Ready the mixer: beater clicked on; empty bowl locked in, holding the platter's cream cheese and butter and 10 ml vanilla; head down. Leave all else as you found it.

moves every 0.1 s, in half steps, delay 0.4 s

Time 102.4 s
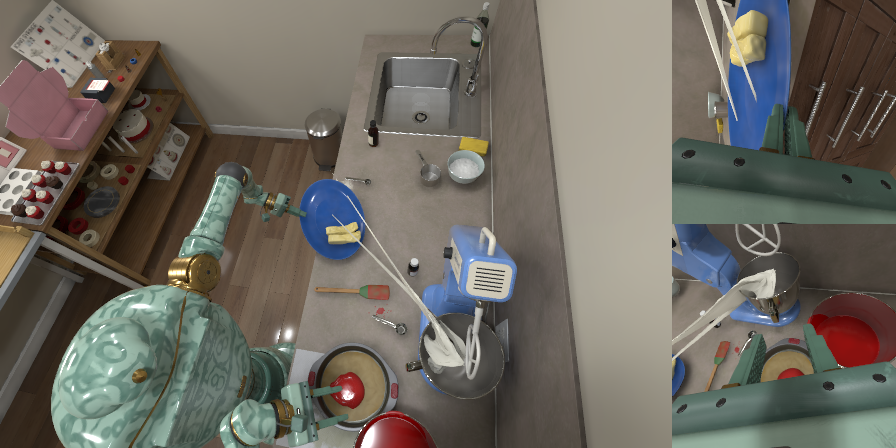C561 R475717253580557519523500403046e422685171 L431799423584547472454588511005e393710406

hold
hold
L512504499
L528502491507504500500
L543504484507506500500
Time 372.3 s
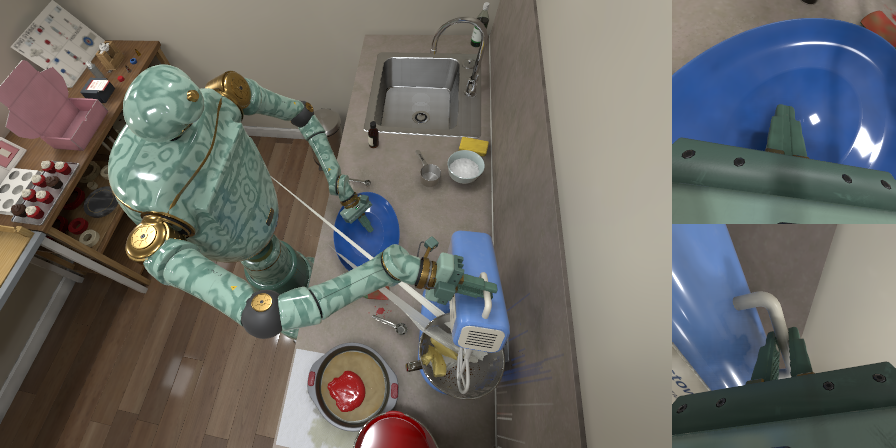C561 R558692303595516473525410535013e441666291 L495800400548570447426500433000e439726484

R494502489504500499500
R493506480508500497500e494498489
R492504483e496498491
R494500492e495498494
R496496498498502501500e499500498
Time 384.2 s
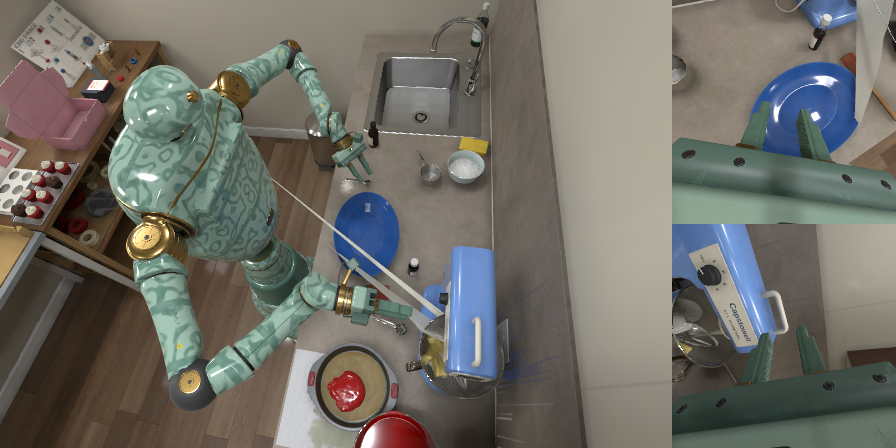C561 R514699296596518480517402496030e407674261 L493753429548571448426501433033e434690517

hold
hold
hold
hold
hold
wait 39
done
